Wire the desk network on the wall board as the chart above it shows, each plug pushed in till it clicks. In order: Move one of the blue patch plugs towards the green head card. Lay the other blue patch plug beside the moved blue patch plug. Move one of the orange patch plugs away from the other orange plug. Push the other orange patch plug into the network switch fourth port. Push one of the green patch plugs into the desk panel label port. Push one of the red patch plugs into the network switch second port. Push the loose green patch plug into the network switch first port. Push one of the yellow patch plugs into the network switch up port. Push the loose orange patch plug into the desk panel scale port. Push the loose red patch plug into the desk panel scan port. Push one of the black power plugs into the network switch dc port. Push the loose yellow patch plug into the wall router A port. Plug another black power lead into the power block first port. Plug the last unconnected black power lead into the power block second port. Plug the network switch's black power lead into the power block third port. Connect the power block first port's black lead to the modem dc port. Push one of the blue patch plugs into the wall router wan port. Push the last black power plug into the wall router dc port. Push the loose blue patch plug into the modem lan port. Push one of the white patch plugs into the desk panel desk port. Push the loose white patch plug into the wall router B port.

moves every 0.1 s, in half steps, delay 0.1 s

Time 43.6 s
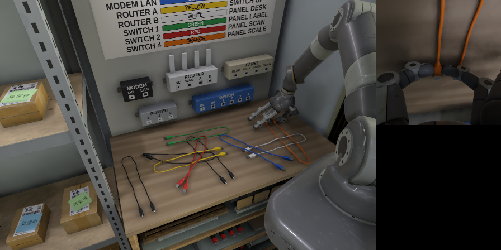C536 R603677492488599511404491475013t500480658i530624657m500516659r470624657e609541413

Rt500499499m500500501
Rt500507495i500498502m500488493r500496503
Rt500514490i500495505m500477485r500493506
Rt500519487i500492507m500471479r500492506
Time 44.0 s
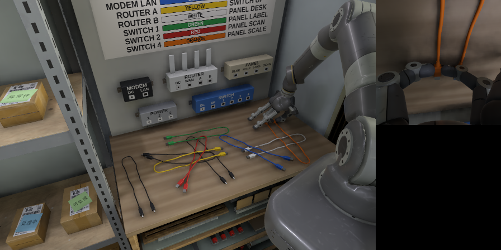C536 R603677493488599512404491475008t500482657i530624658m500514658r470622659e609541413

R501498498t500518488i500492507m500473482r500492506
R501490498t500520488i500492506m500472482r500492506
R500472500i500492506r500492505
R500452500i500493505r500492505
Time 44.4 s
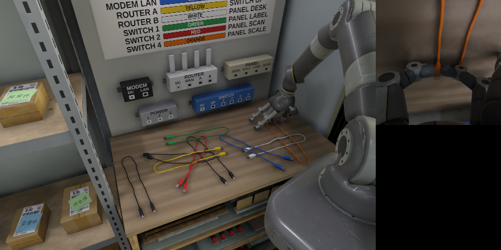C536 R603675492488599511404491475007t500483657i530614666m500513658r470613666e609540412

R501448498i500494504m500471480r500492505
R500458500i500497502r500492505
R500476500i500498501r500492505
Ri500498501r500492504
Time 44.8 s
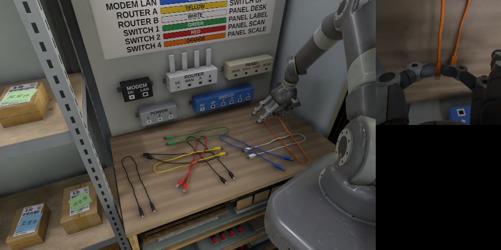C536 R603665492488599512404492475007t500483657i530607671m500514658r470603672e608533410

R500498500
Ri500497502r500496502
Ri500496502r500497501
R503500499500506500500
R505500497500514500500
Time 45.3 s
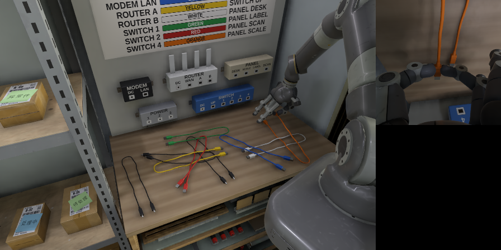C536 R603665492488599512404492475007t500483657i530604673m500514658r470596676e608532409

R511502493499526502500i500498501
R516504488499538502500i500497501
R524504484497550501500
R527502481497558501500
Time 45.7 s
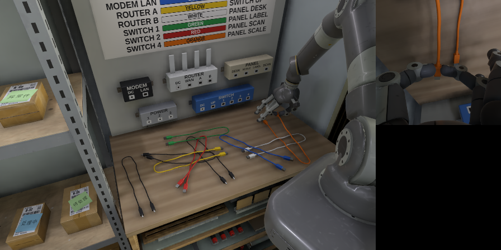C536 R605665491490599513401491494007t500483657i530600674m500514658r470594676e607531409

R527502479499562502500i500496501
R529500482499562502500
R531498482497562501500e466486500
R529494482499562502500
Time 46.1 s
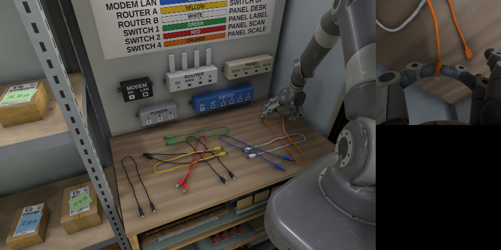C536 R612666487495599516409489541007t500483657i530595676m500514658r470594676e603527408

R527492481500562500500
R529492480500562500500
R527492481499560502500
R526494483499558502500
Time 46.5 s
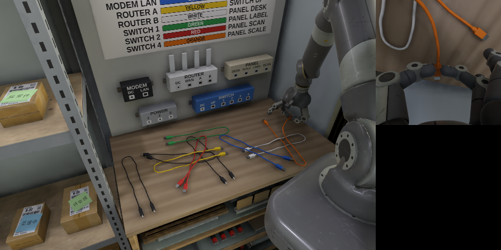C536 R618664483502599517439488579007t500483657i530595676m500514658r470594676e595524408

R524506484500550500500
R519520487500540500500
R511534491500526500500
R505542497500512500500
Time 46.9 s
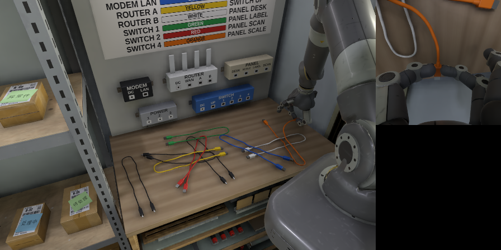C536 R624666479507599515475487596007t500483657i530595676m500514658r470594676e590525409

R503542499500504500500
R500534500
R498524499
R500512500
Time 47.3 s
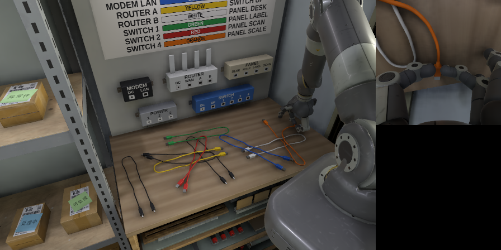C536 R625675479508599514481487597007t500483657i530595676m500514658r470594676e591531412

R500504500
R501502498
hold
Rt500521487i500499501m500469479
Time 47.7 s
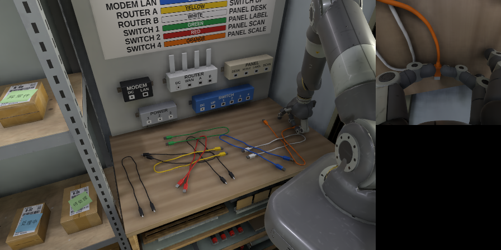C536 R625676479508599515480487597007t500483657i530595675m500514658r470594676e591532412

hold
Rt500518489i500501500m500473483r500504498
Rt500508495i500510495m500487492r500515492
Rt500497499i500519490m500502499r500523487
Rt500493501i500518489m500507501r500521487
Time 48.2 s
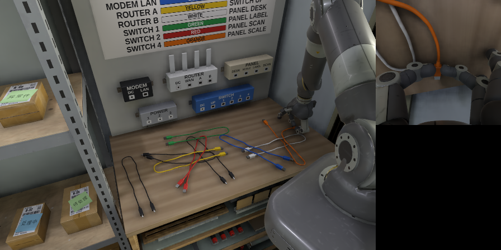C536 R625676479507599515480487597007t500483658i530601673m500514659r470603672e592531412

Rt500493500i500516489m500508501r500515489
Rt500494500i500507494m500507501r500510492
Rt500495500i500507494m500503501
Ri500506495m500500501
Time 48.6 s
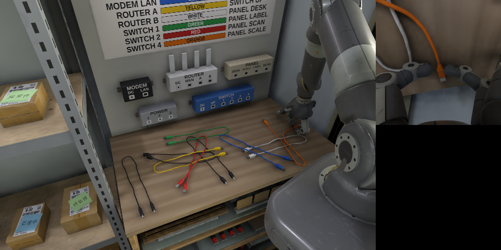C536 R625676479508599514480487597022t500476658i530619662m500522660r470623658e591532412

R500494500i500505495m500499500
R500486500
R500472500t500501500i500502498
R498458499t500502500
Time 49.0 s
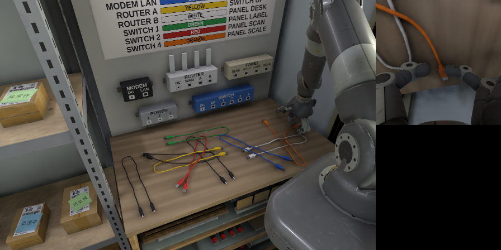C536 R625674479508599515480487597024t500474658i530623658m500521660r470625657e591531412

R493446502500492500500
R486440506500480500500t500502500
R475446513498464499500
R463456518499448497500
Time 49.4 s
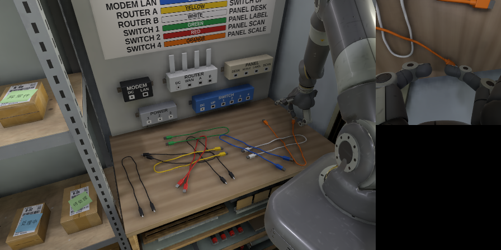C536 R622662480506599516470487594022t500476658i530625656m500521660r470625657e590523408

R453468523499436497500e508484488
R447478523499428497500e513494493
R444488524499422497500e520502498
R446496525499422497500
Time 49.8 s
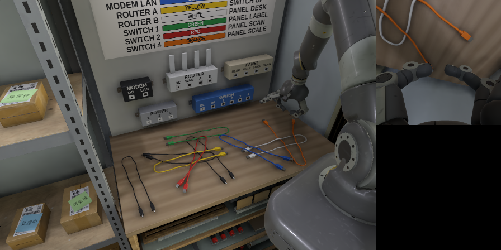C536 R611656485500599516426489566021t500477658i530625657m500521660r470625657e592519405

R446506525501424498500
R446512525501424498500
R447518523500428500500
R454522521502436501500
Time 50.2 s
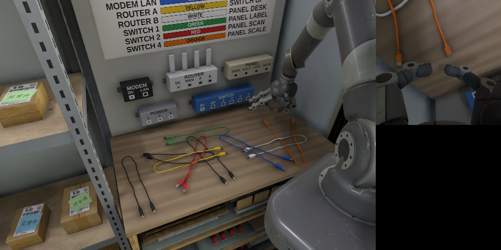C536 R599657490493599514401491512021t500477658i530625657m500521660r470625657e597522406

R466522516502450501500
R478516510502468501500
R486510506502484501500
R494504500502494501500
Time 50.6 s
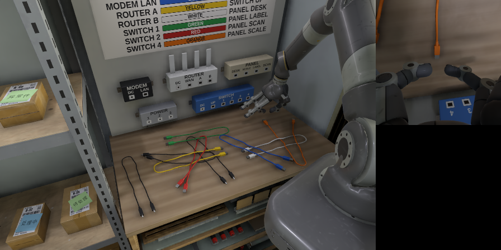C536 R592661493489599511403491479021t500477658i530625657m500521660r470625657e600529410

R500500500
hold
hold
R501508496
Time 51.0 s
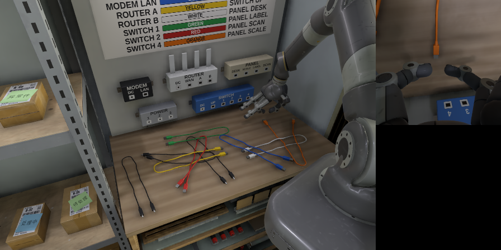C536 R591662493488599512403491477021t500477658i530625657m500521660r470625657e600530410

R501520490
R502538486500498500500
R505554485
R504554487
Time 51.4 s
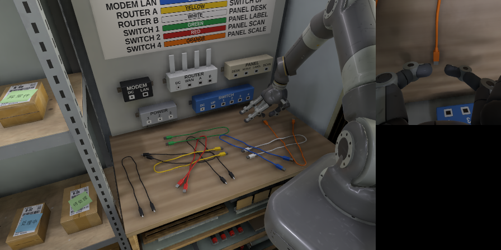C536 R592668491488599512403491477021t500477658i530625657m500521660r470625657e601531411

R502542492
R499528496
R498516499
R500508500
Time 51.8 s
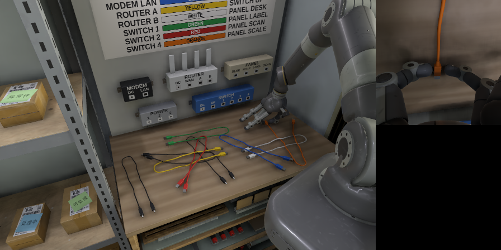C536 R592677490488599511403491477021t500477658i530625657m500521660r470625657e602537413

hold
R500502500
hold
Rt500499501m500499500
Rt500503501m500495500
R500498500
Rt500504501m500495500
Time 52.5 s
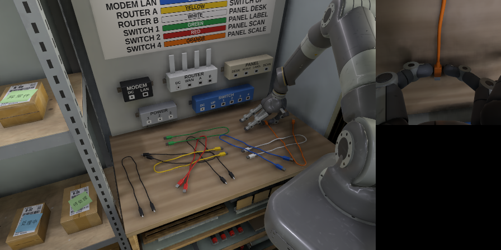C536 R592677490488599512403491477017t500478657i530625657m500519660r470625657e602538413

Rt500504500m500495500
Rt500504500m500495500
Rt500499499m500499499
R498494499t500507495i500496504m500486491r500497502
R498488499t500514490i500493506m500475482r500494505
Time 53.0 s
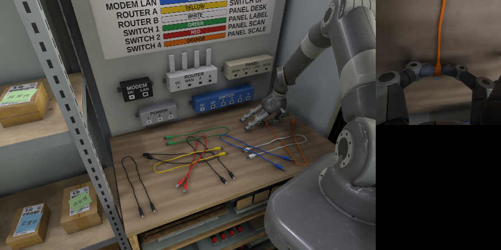C536 R592677490488599512403491477011t500481658i530625657m500515661r470625657e602537413

R500472500t500519487i500493506m500470478r500493506
R500454500t500518488i500492506m500472480r500492506
R500450500t500520488i500492506m500471480r500492506
R500460500i500492506r500492506
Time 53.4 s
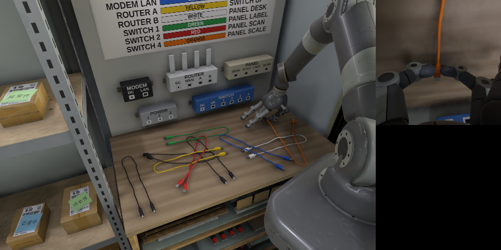C536 R592671490488599512403491477007t500482657i530618663m500513658r470618663e602533411

R500476500i500492505m500470480r500492505
Ri500492505m500470479r500492505
Ri500492505r500492505
Ri500492505r500492505
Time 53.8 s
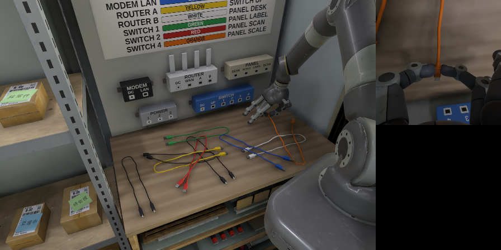C536 R592665490488599512403491477007t500483657i530607670m500513659r470607670e602529409

Ri500499500r500499501
Ri500516489r500516489
Ri500519487r500518488
Ri500518487r500516488
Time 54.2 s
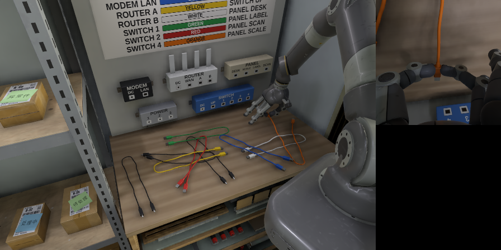C536 R592665490488599512403491477007t500483657i530606671m500513659r470606671e602529409

Ri500512490r500512490
hold
hold
hold
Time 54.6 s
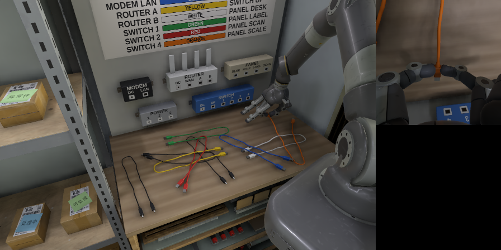C536 R592665490488599512403491477007t500483657i530625657m500513659r470624658e602529409

hold
hold
R493492510503494499500
R484486524504490499500
R472480542508484500500
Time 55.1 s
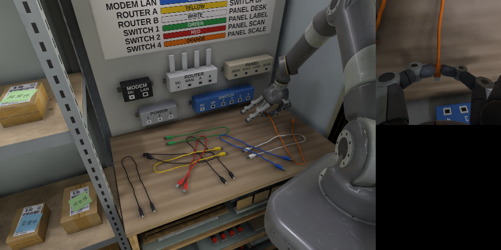C536 R592664490488599512404492475007t500483657i530626655m500513659r470626656e602529409

R466480554511480499500
R464484562509484499500
R465492565506488500500
R473500559
